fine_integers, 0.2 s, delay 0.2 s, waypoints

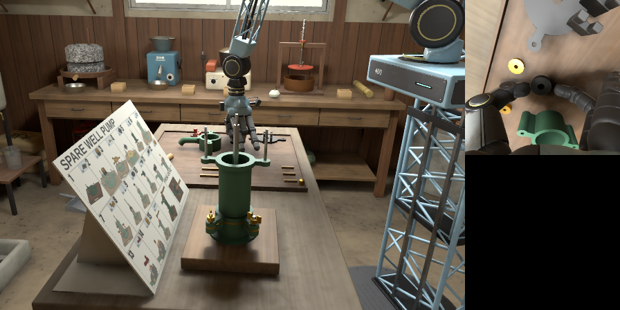R 542 -350 900, -1 0 -100, -18 98 1, 41, tips 0 -33 157, 30 121 160, 0 31 160, -30 125 157. Base. Camera 859 985 1392, -21 -90 -37, -98 21 2
54224,-35011,89974,2813,-31211,-80,4137,0,-3342,15745,3034,12077,16049,0,3125,16020,-3034,12498,15655,0,0,0

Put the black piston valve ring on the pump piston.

54211,-34976,89670,2815,-31232,-56,3573,0,-2942,15845,3034,12447,15721,0,2725,16020,-3034,12490,15664,-66,1,3
